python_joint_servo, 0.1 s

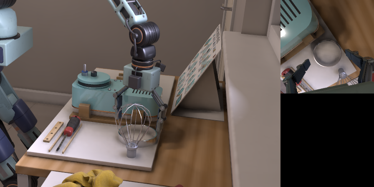R joints 17 57 -14 76 16 49 78, 572 -252 789, 0 1 -100, 92 -38 -1, 132. Torso joints 329. Base. Camera 685 -1514 1366, -8 93 -35, 99 11 6
arm.servo_j([0.294, 0.989, -0.238, 1.329, 0.273, 0.863, 1.356])
arm.gripper.move(0.132)
torso.move(0.329)
base.move(0.000, 0.000, 0.000)

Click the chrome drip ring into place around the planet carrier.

arm.servo_j([0.295, 1.002, -0.237, 1.327, 0.275, 0.851, 1.356])
